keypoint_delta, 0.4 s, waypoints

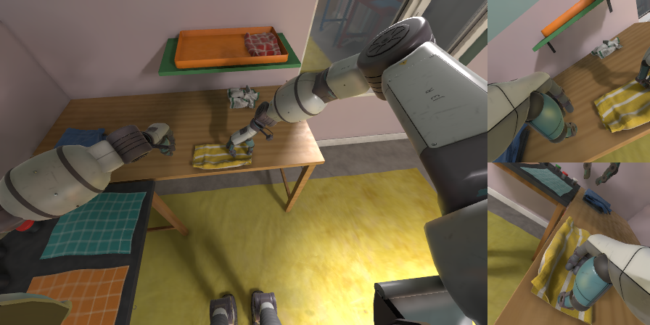R -13 726 581, 1 100 0, -100 1 -5, 52, tips 21 22 153, 30 94 155, 6 94 154. L -301 570 481, -1 98 18, 11 18 -98, 24, tips 21 -36 153, 30 -80 155, 5 -80 155. Base. Head -6 54. Camera 748, 0 81 58, 100 0 0

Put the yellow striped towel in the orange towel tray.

R501504499487500500510499501t501510499i500494500m500497500 L500500501500500496499498504t500500500i500500500m500500500 B500500500 E500500
